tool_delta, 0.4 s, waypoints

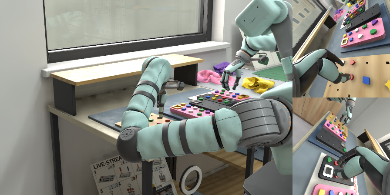R 340 394 1494, -2 100 -1, -95 -2 -32, 15, tips 12 25 104, 18 53 105, 3 53 106. L 51 422 1258, 0 100 3, -8 3 -100, 16, tips 13 -19 105, 13 -60 106, 5 -36 62. Base. Camera 479, 0 28 96, 100 0 0

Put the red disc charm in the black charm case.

R500500500500500500501t500500500i500499500m500500500 L493510524499500499500t500501500i500500500m500500500 B500500500
